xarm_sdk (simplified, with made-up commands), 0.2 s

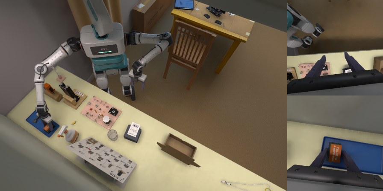R 550 -592 753, 24 -21 -95, -64 -77 0, 64. L 403 227 1011, 1 0 -100, 57 82 0, 80. Base. Camera 1129 145 2233, -46 8 -89, 16 99 1
right.set_servo_cartesian([550.1, -591.7, 753.1, 179.7, -18.8, -39.9])
right.set_gripper_position(422)
left.set_servo_cartesian([403.1, 226.7, 1011.3, 180.0, 0.4, 145.0])
left.set_gripper_position(530)
base.move(0.0, 0.0, 0.0)

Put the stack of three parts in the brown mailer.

right.set_servo_cartesian([550.1, -591.7, 742.1, 179.7, -18.8, -39.9])
right.set_gripper_position(343)
left.set_servo_cartesian([403.2, 226.7, 1011.1, 180.0, 0.4, 145.0])
base.move(-0.1, 0.0, 0.0)
